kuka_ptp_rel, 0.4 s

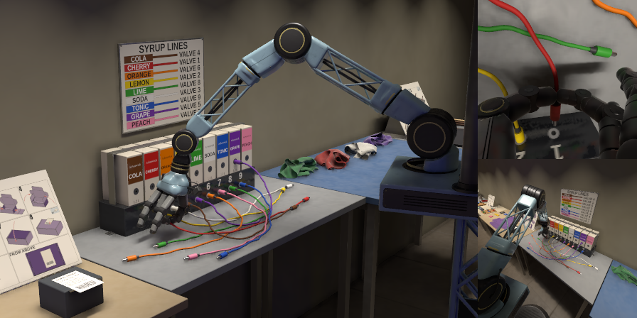R joints 2 55 17 86 -13 30 -53, 860 168 48, 17 16 -97, 31 93 20, 0, tips 0 -13 158, 30 94 176, 0 8 160, -30 94 176. Torso joints 583. Base. Camera -77 2043 781, 34 -91 -24, -94 -35 0

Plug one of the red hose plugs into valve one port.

PTP_REL {A1 2.47, A2 3.71, A3 2.97, A4 -7.58, A5 1.26, A6 7.97, A7 -3.82}
SET_thumb({thumb_x 0.0, thumb_y -2.0, thumb_z 1.0})
SET_index({index_x 0.0, index_y 1.3, index_z -0.1})
SET_middle({middle_x 0.0, middle_y 2.0, middle_z 1.0})
